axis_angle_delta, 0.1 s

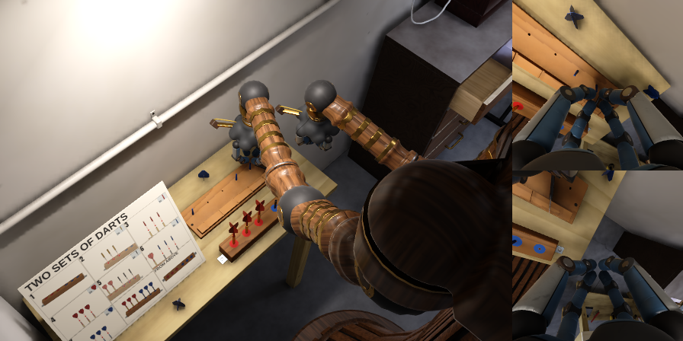R 567 -249 154, 11 -25 -96, -28 -94 21, 14, tips 0 -16 178, 16 0 179, 0 17 179, -16 0 179. L 686 -91 86, 1 0 -100, 100 -8 1, 15, tips 0 17 179, 18 0 179, 0 -18 179, -18 0 179. Base. Camera 46 575 1431, 37 -40 -84, -70 -71 3

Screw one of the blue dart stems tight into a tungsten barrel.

right position: 0.9 1.1 -0.5; rotation: 0.49 0.03 -0.87 21.2; gripper: 1.4; thumb: 0.0 0.0 0.0; index: 0.0 0.0 -0.1; middle: 0.0 0.0 0.0; ring: 0.0 0.0 0.0
left position: 0.0 0.0 0.0; gripper: 1.5; thumb: 0.0 0.0 0.0; index: 0.0 0.0 0.0; middle: 0.0 0.0 0.1; ring: -0.1 0.0 0.1
base: 0.0 0.0 0.0
